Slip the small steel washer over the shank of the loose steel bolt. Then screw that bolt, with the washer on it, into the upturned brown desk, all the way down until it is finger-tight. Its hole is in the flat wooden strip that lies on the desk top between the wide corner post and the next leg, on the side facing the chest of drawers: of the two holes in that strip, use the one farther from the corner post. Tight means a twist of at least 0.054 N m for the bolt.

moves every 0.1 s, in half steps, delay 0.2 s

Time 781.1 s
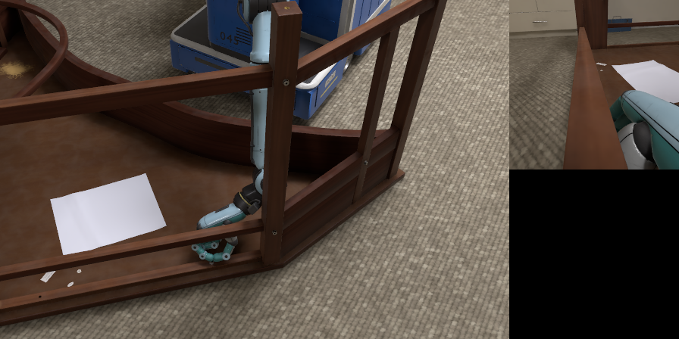C547 R478813460493582443401500513000t519546627i523561627m508551579r488550570l475548563e509679554

R493500498500452500500t500497500m500500503r500500502l500500502e461470503
R493498498500432500500i500501500r500500502e443468515
R494500499500428500500t500501500m500500503r500500502l501500502
R496500501499432498500m500500502r500500502l501500502
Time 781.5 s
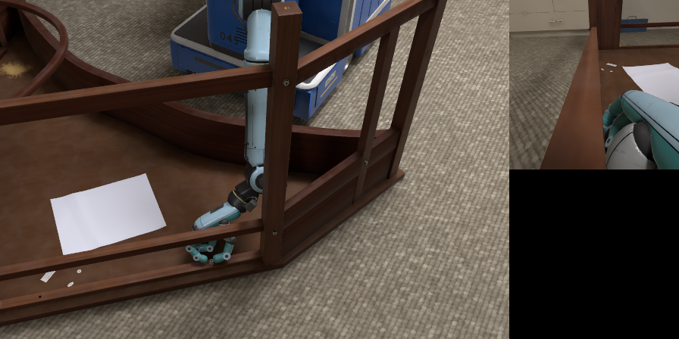C547 R477814460502582442400500497004t521540628i522572630m508551586r488549575l474547569e506677553

R497500500499438498500r500499502
R497500500499440498500l500500501
R496498498499440498500r500499501
R494500499500442500500e441514532
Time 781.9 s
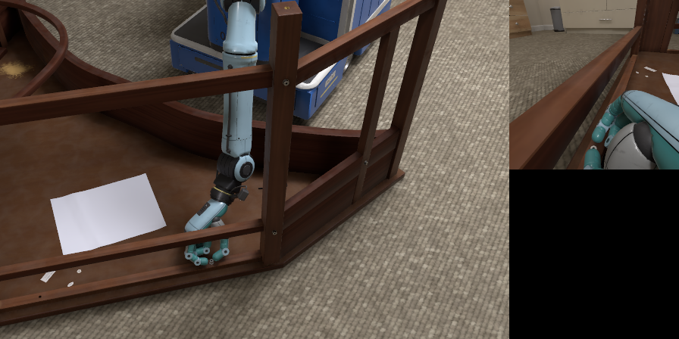C547 R478814460523582447409500459003t521541628i522572630m508551588r488549578l475546571e496675558

R494500499500444500500e442508513
R496500498500446500500e443504497
R496500498500448497500
R496500498500452497500
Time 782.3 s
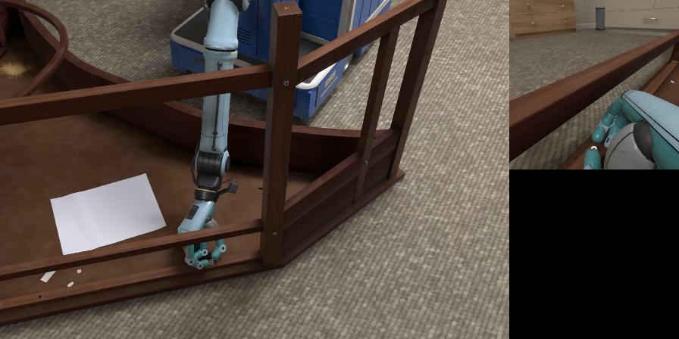C547 R478813459539582458427499431003t521541628i522572630m508551588r488548578l475546571e487677563

R497498500500466497500
hold
hold
hold
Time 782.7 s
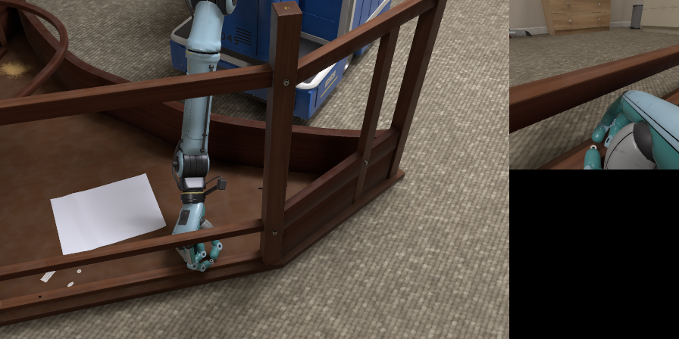C547 R478814460548582469446500416003t521541628i522572630m508551588r488548578l475546571e479677561

hold
Rt500502500i500498500
R500500500t500505500i500495500
hold
R500500500500502500500t500504500i501495500
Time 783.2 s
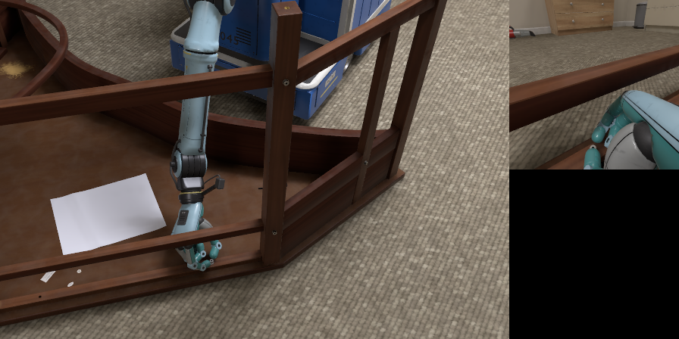C547 R478814460549582470447500415001t521542628i522571630m508551588r488548578l475546571e478677561

Rt500498500i501495500
Rt500499500i500499500
Rt500505497i500496497m500500499r500500499l500500499
R501500502500504500500t501510495i501492494m500500496r500500496l501500497
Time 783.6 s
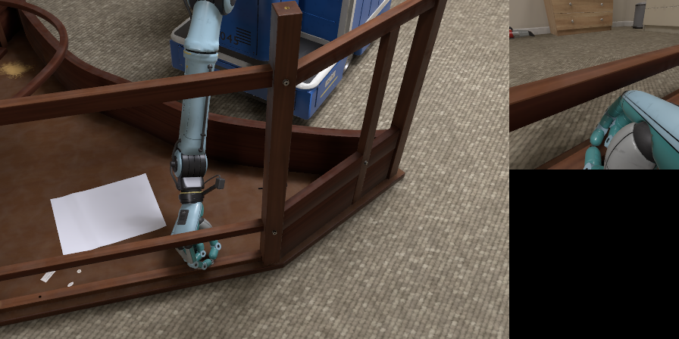C547 R478813460549582469447500415000t521543629i522566631m508551588r488548578l475546571e478677561

R501500502500520500500t502514493i503488493
R501500502500536500500t501511494i502490494m500500496r500500497l501501497
R502498503500548500500t501508496i501493496m500500496r500500497l501501497
R504498502500550500500t501509495i499491494m500500496r500500497l501501497
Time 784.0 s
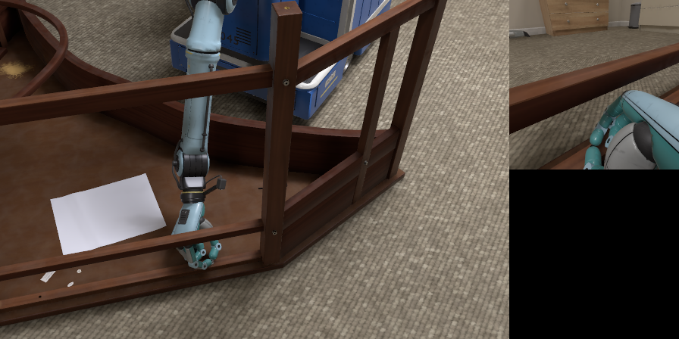C547 R478814460547582467442500419000t521544628i525566630m508551585r488548575l475546568e479677561

R504500502500552500500t502510495i501490494m500500496r500500497l500500497e552492494
R504500502501552502500t502512494i502489493m500500496r500501497l500500497e554486478
R504500502501558502500t503513493i503488492m500500496r500501497
R504500502501560502500m500501497r499501497l500501498
